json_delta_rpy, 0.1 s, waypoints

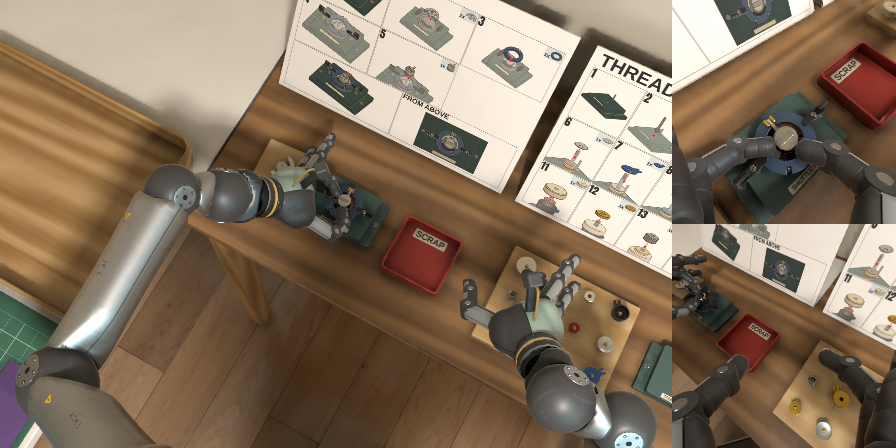R 513 38 163, 64 42 -65, 56 -83 1, 63, tips 0 -42 145, 23 101 131, 0 39 147, -23 101 131. L 575 304 44, 48 -56 -67, -77 -64 -2, 16, tips 0 19 129, 23 -100 131, 0 -15 131, -23 -100 131. Camera 158 120 1271, 29 14 -95, 40 -91 -1

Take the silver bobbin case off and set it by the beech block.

{"right": {"position": {"x": 0.1, "y": 0.1, "z": -0.1}, "thumb": {"thumb_x": 0.0, "thumb_y": 0.6, "thumb_z": 0.2}, "index": {"index_x": 0.0, "index_y": 2.1, "index_z": -2.1}, "middle": {"middle_x": 0.0, "middle_y": 0.2, "middle_z": -0.1}, "ring": {"ring_x": 0.0, "ring_y": 2.1, "ring_z": -2.1}}, "left": {"position": {"x": -0.5, "y": -0.5, "z": -0.1}, "rotation": {"roll": -0.3, "pitch": -0.3, "yaw": 0.5}, "grip": 0.01, "thumb": {"thumb_x": 0.0, "thumb_y": -16.0, "thumb_z": -10.0}, "index": {"index_x": 0.0, "index_y": 6.9, "index_z": 5.4}, "middle": {"middle_x": 0.0, "middle_y": 26.0, "middle_z": -19.0}, "ring": {"ring_x": 0.0, "ring_y": 6.9, "ring_z": 5.4}}}
